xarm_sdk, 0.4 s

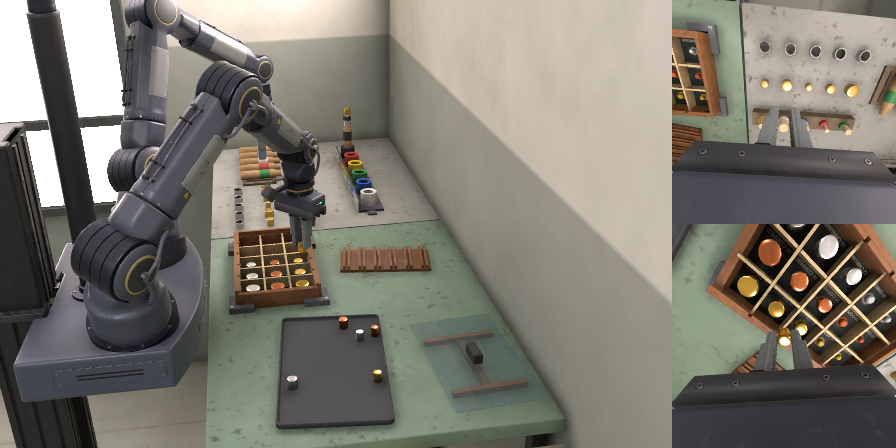R 391 175 93, 0 0 -100, -71 71 0, 18. L 323 518 185, 0 0 -100, 0 100 0, 14. Base. Camera 291 -1314 840, 11 90 -43, 99 -13 -3
right.set_servo_cartesian([390.8, 175.5, 93.0, -179.9, -0.1, -134.9])
right.set_gripper_position(139)
left.set_servo_cartesian([323.5, 517.7, 185.3, 179.9, -0.1, -179.9])
left.set_gripper_position(109)
base.move(0.0, 0.0, 0.0)

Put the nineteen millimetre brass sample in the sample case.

right.set_servo_cartesian([381.7, 254.2, 82.7, -180.0, 0.1, -134.9])
right.set_gripper_position(0)
left.set_servo_cartesian([323.5, 517.7, 185.2, 179.9, -0.1, -179.9])
base.move(-0.1, 0.1, 0.0)
